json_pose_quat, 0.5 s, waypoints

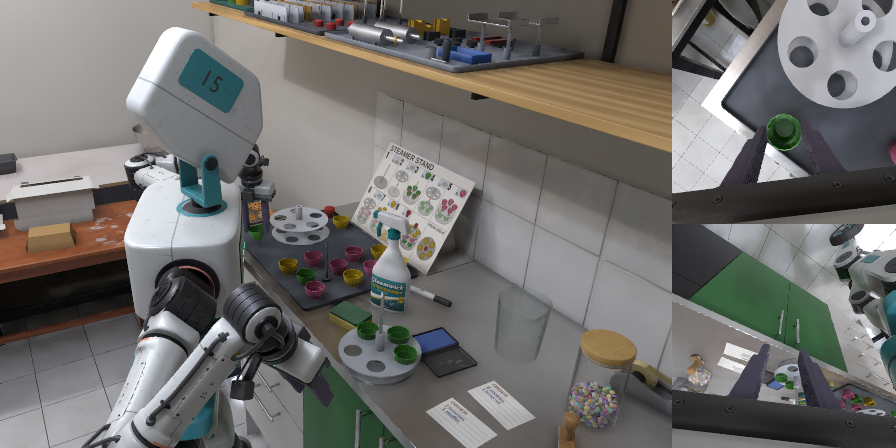R 263 -369 212, 34 37 -86, -73 68 0, 44. L 169 552 63, 5 13 -99, 94 -34 0, 51. Base. Camera 197 -1117 878, 12 89 -43, 99 -12 2
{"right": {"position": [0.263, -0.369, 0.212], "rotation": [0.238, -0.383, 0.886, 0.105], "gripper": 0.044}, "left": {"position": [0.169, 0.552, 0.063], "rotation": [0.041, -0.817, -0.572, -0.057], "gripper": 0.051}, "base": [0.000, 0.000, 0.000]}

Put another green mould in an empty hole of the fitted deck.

{"left": {"position": [0.256, 0.392, 0.116], "rotation": [0.036, -0.845, -0.530, -0.057], "gripper": 0.045}}
